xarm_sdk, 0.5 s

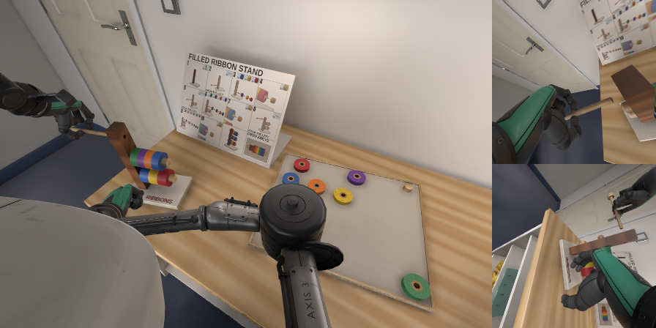R 437 194 88, 36 -23 -90, 69 72 10, 57, tips 15 11 125, 24 83 125, 6 83 125, -10 40 66, -21 39 59. L 587 398 204, 0 8 -100, -99 -16 -1, 0, tips 18 -36 105, 22 -54 108, 6 -45 63, -10 -43 56, -21 -40 53. Base. Camera 178 -152 601, 67 17 -72, 20 -98 -4
right.set_servo_cartesian([437.1, 193.8, 88.1, 173.9, 24.8, 133.5])
right.set_gripper_position(506)
right.move_thumb(15.0, 10.6, 124.5)
right.move_index(24.0, 82.8, 125.1)
right.move_middle(6.4, 82.7, 125.3)
right.move_ring(-9.6, 40.0, 66.1)
right.move_little(-21.1, 39.2, 59.5)
left.set_servo_cartesian([586.6, 398.1, 203.6, -179.2, 4.7, -80.6])
left.set_gripper_position(0)
left.move_thumb(17.6, -35.5, 105.5)
left.move_index(22.4, -53.9, 108.0)
left.move_middle(6.2, -45.3, 62.7)
left.move_ring(-10.0, -43.3, 56.0)
left.move_little(-21.0, -39.7, 52.9)
base.move(0.0, 0.0, 0.0)

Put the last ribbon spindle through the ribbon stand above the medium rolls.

right.set_gripper_position(504)
right.move_thumb(15.2, 11.1, 124.3)
right.move_ring(-9.7, 39.7, 65.6)
right.move_little(-21.4, 39.7, 59.1)
left.set_servo_cartesian([587.7, 381.9, 202.4, -179.2, 4.7, -80.6])
left.set_gripper_position(3)
left.move_thumb(19.5, -43.4, 101.8)
left.move_index(20.6, -45.2, 103.1)
left.move_middle(6.2, -45.4, 62.6)
left.move_ring(-10.2, -43.4, 55.5)
left.move_little(-20.4, -39.7, 53.3)
